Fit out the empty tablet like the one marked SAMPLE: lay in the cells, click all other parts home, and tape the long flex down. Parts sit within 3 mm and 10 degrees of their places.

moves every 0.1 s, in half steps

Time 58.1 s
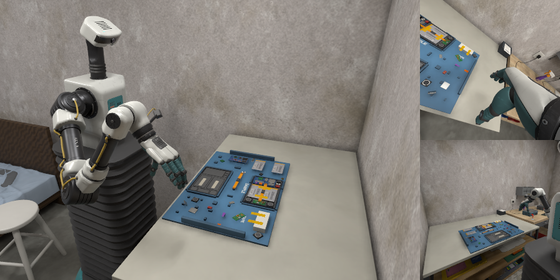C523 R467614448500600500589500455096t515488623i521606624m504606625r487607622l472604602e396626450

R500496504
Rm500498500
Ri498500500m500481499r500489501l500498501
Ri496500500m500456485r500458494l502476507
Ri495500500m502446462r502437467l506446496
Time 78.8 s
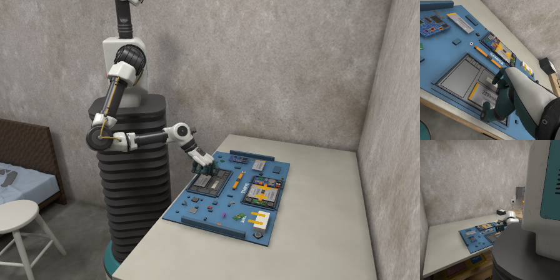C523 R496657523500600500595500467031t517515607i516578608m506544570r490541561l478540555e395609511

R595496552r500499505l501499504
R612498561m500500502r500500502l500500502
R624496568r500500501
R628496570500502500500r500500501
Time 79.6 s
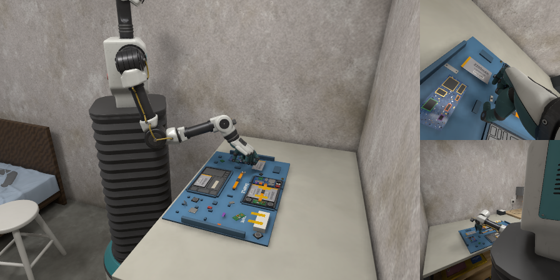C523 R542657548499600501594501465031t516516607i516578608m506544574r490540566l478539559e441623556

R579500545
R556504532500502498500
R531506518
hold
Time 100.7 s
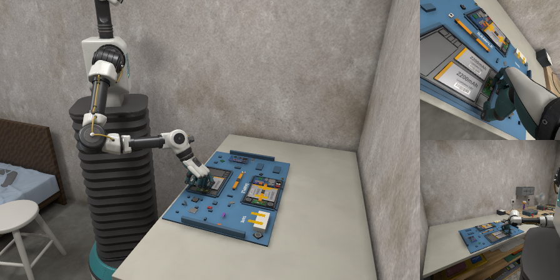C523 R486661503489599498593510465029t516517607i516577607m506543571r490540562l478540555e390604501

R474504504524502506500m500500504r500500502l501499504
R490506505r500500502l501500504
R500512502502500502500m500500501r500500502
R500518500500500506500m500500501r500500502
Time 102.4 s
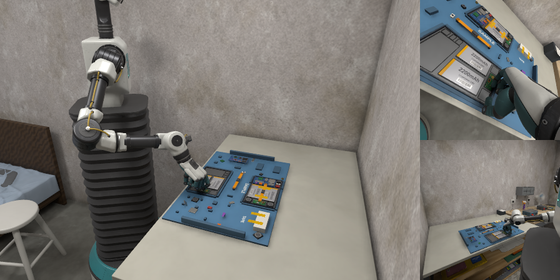C523 R484660504487599505593514465013t517527605i518567605m506543571r490540563l479539557e389596494

R502466498t501505499i501495499m500500497r500500497l501500498
R507478486498500500500t500500502i500499503m500500504r500500504l500500503
R516490469498502496500t500496502i500501502
R525496451496504494500t500501500i500497500m500500502r500501502l500500502
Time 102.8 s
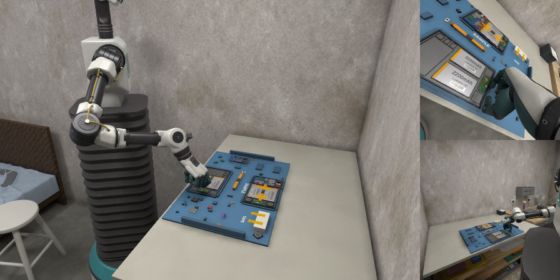C523 R486657500489599505593512464012t517528606i518565607m506543574r490540565l479539559e391589488

R532496434497506492500t500500501i499500500m500500501r500500501l500500501
R537498420495506490500
R539500416495506488500i500502501
R535506424495506488500t500499500
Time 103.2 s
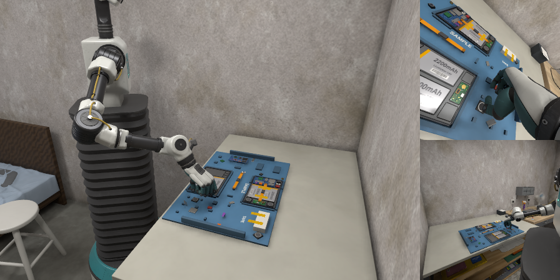C523 R494657483496600502592504460011t517529607i518566608m506543574r490540566l479539559e395585486

R528510440497506492500
R518512461496504494500
R511508479
R504504492
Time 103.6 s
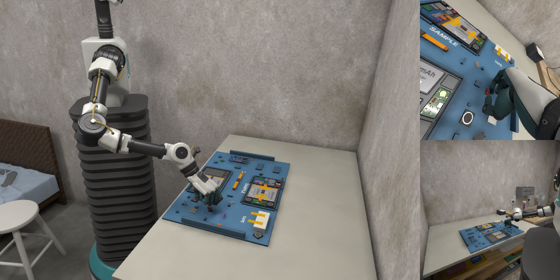C523 R498660475500600501591500458011t517528607i518566608m506543574r490540566l479539559e397589488

hold
hold
hold
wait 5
R504504498
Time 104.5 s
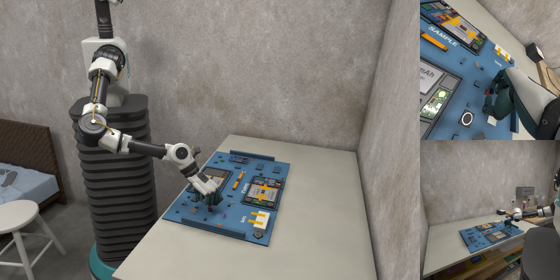C523 R498660475500600500591500458011t517528607i518566608m506543574r490540566l479539559e397590489

R510514495
R510518497
R506518500
R502510502
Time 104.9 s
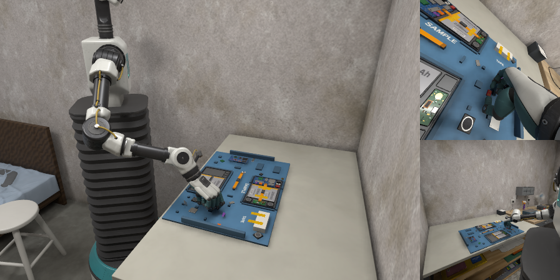C523 R499664475500600501591501458011t517528607i518566608m506543574r490540566l479539559e399595493

hold
hold
hold
Rt500505500i500495500
hold
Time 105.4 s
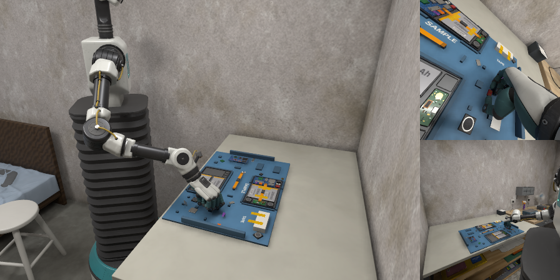C523 R499664475500600500591500458008t517531607i518563608m506543574r490540566l479539559e399596493

R500498502i500495500
Ri500495500
Rt500501500i501495500
Rt500499499i500498499
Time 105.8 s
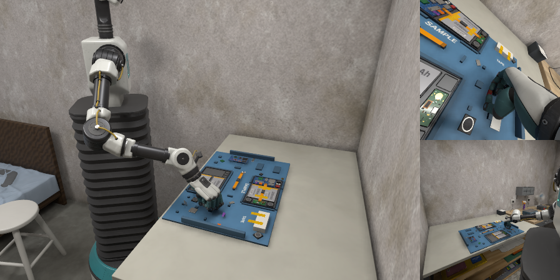C523 R499664475500600500591500458004t517533607i518560609m506543574r490540566l479539559e399596493

Rt501501498i501497497m500500498r500501498l500500498
Rm500500497
R500494502t501505498i501495498m500500497r500500497l500500497
R500490502m500500497r500500497
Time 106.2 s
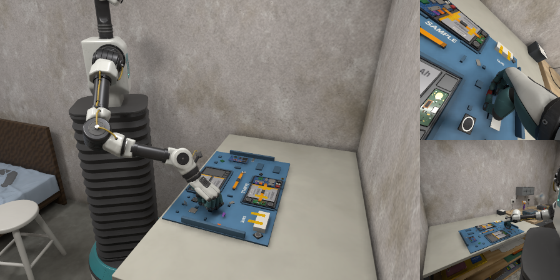C523 R499664475500600500591500458004t518533606i518559608m506543571r490540563l479539557e399596493

R500484502t500505498i501494498m500500497l500501498
R500476502t500506497i501493497m500500497r500501498l500501498
R503468510t500507497r500501498l500501498
R506464524t500508496i501492496m500501498r499501498l500501498
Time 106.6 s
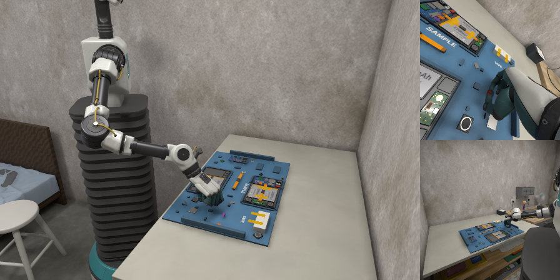C523 R500660475500600500591500458004t518532607i518559608m506543567r490541560l478540554e398592491

R513470549500498500500
R521482575500496500500t501510495i502491495m500501498r500501498l500501498
R532494602500496500500
R538498625500496500500i502490495m500500497r500501498l500500498
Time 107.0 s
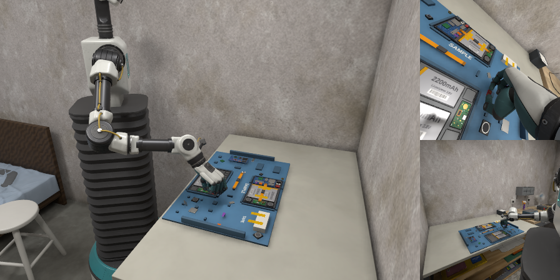C523 R504657491500600500592500460004t518533607i519559608m506544565r490542558l478542552e400599497

R542498635498494500500
R541496639498494500500
R540500629500494500500
R535506614
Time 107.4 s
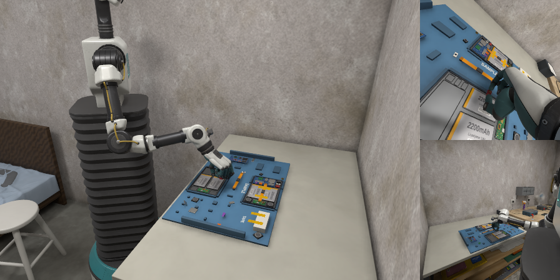C523 R512657518500600500593500463004t518532607i519559608m506544563r490543557l478541551e408617522

R526512590500496500500
R518514565
R510510537500498500500
hold
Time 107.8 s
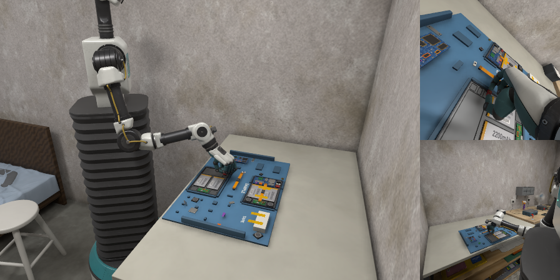C523 R516660529500600500594500465004t518532607i519559608m506544563r490543557l478541551e413622538

R500498504
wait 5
R498498502
hold
hold
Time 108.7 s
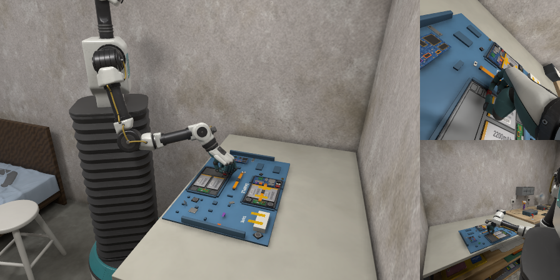C523 R516660529500600500594500465004t518532607i519559608m506544563r490543557l478541551e413622538

R500504502
R498512500500502500500
R498514500
R498510500
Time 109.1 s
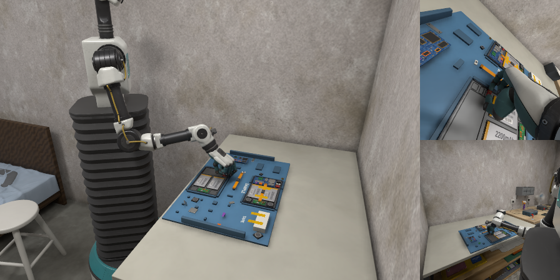C523 R516662529500600500593500464004t518532607i519559608m506544563r490543557l478541551e413622539

R498510502
R496514502500500502500
R494522502
R494528502500502504500
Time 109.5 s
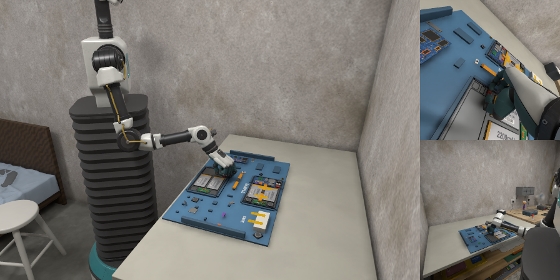C523 R516663529500600500593500464004t518533607i519559608m506544563r490543557l478541551e413622539

R494528502
hold
R496518500
R498508500500498504500
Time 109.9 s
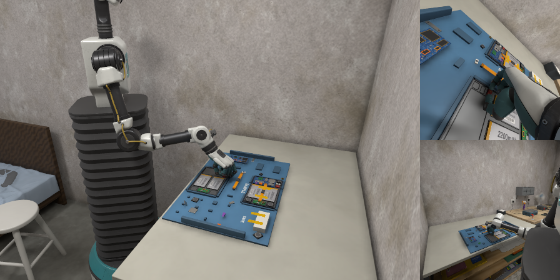C523 R516663529501600500593499463004t518533606i519559607m506544563r490543557l478541551e413622539

R500504500500498502500
R500500502
R500500502
hold
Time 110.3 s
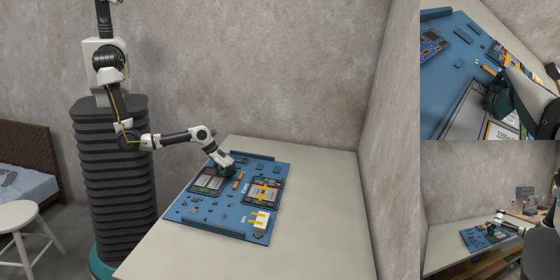C523 R516663529500600500593500464004t518532607i519559608m506544563r490543557l478541551e413622539

hold
R500498502500500500500
hold
hold
R500498502
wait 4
Rt501508496i501492496m500501500r500500499
Rt500503499i500497499m500501500
Rt500499500i500501500m500499500r500500501
Rt500497500i500503500m500499500r500500501
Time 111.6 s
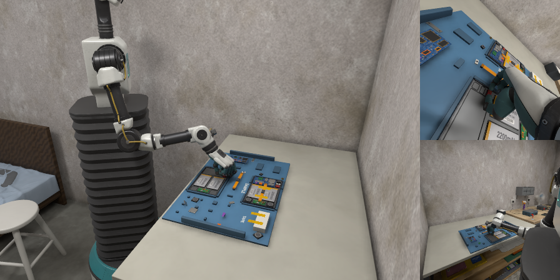C523 R516663529500600500593500464005t517532607i519559608m506545563r490543557l478541551e413622539

hold
Rt500499500i500502500
R498496502t500501500
R498494502
R498490500t500501500i499502500m500500502r500500501l500499501
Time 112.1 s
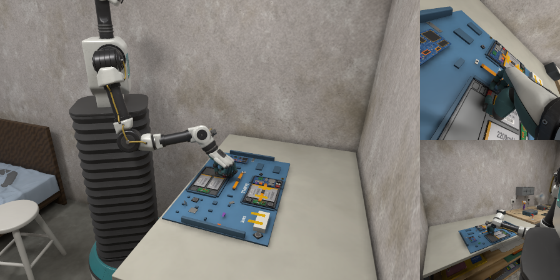C523 R516663529500600500593500464007t517531607i519561608m506544563r490543557l478541551e413622539

R498480500i499501500m500499506r500500502l501498503
R498474502m500500506r500497504l501499505
R500480502m500500506r500498504
Rm500500505r500500502l500500502
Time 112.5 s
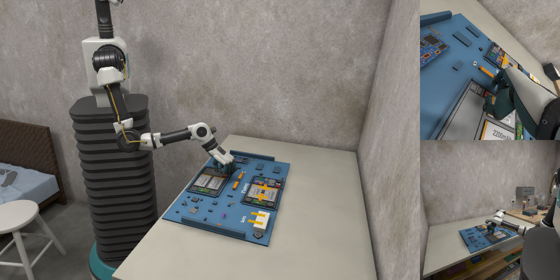C523 R516659529500600500593500464007t517531607i518562608m506543570r490540561l479540556e413622538

R500496502r500500502l500500502
Rm500500502r500500502
Rr500500502l500500502
R498490502t499489501i499512500m500501501r500500502
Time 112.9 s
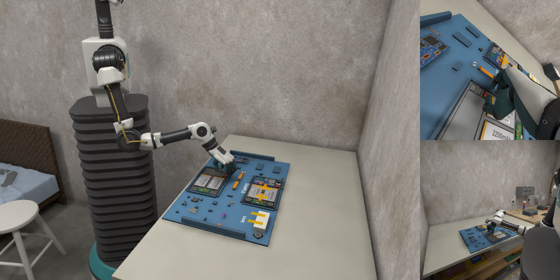C523 R516659529500600500593500464008t517531607i518563608m506543573r490541564l478540558e413622538

R498476502t497482507i497522509r500500502l500500501
R502468506500496500500t498479514i497524517m500500501l501500501
R505470512500488500500t500484514
R509480523500474500500
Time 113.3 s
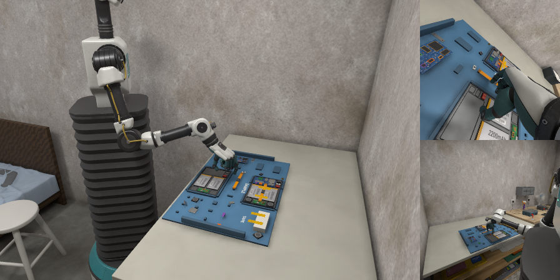C523 R516654530500600500595500469045t516507622i514590625m506543574r490541566l479540559e414621537

R514488535498460500500t500497503
R519494547498446500500t499498501i501500500
R525496556500434500500
R526498560502428500500
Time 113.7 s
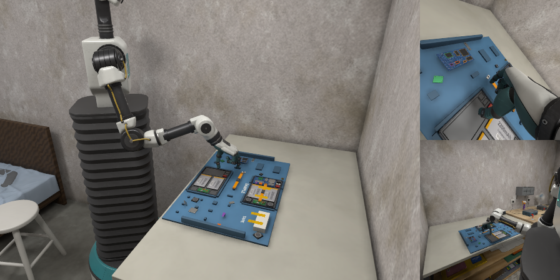C523 R521654540500600500600500508048t515504624i515590625m506543575r490541566l479540559e417621537

R528496562500426500500
R526498564500424500500
R526496566500424500500
R526496564502424500500
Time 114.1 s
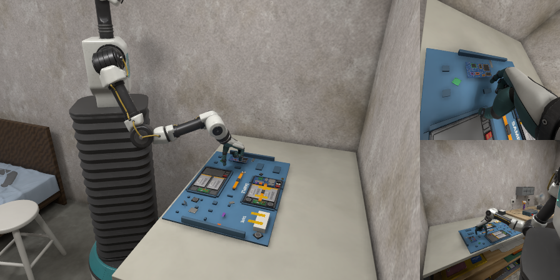C523 R526654552500600499583500556048t515504624i515590625m506543575r490541566l479540559e427617539

R528496564502424500500
R524496560500428500500
R521498551500438500500
R515502541500450498500
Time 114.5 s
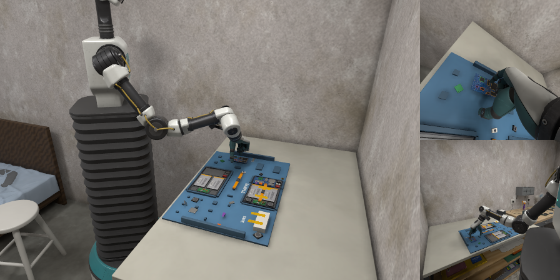C523 R531654563500600500548500588048t515504624i515590625m506543575r490541566l479540559e442610546

R510506531500464498500
R503506518500478500500
R499502508
hold
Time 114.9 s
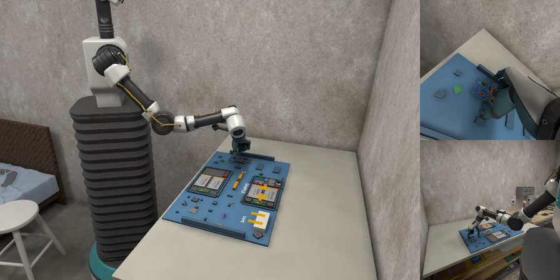C523 R533656567500600500535500594048t515504624i515590625m506543575r490541566l479540559e448606549

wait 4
R498498500
hold
hold
hold
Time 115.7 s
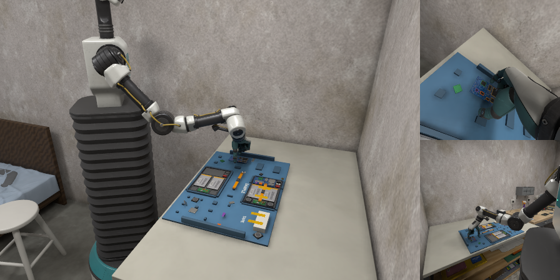C523 R533656566500600500535500594048t515504624i515590625m506543575r490541566l479540559e448606549

R499506508
R501516512
R501518512
R502512506
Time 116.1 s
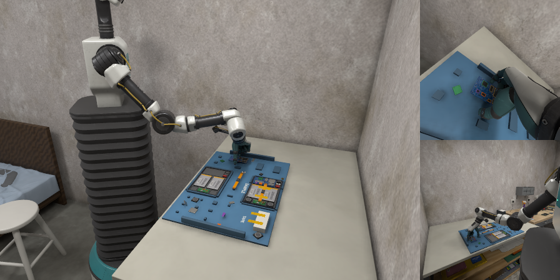C523 R533659568500600500536500593048t515504624i515590625m506543575r490541566l479540559e449605551

R500506504
hold
hold
hold
R498502502t500503496i499495493
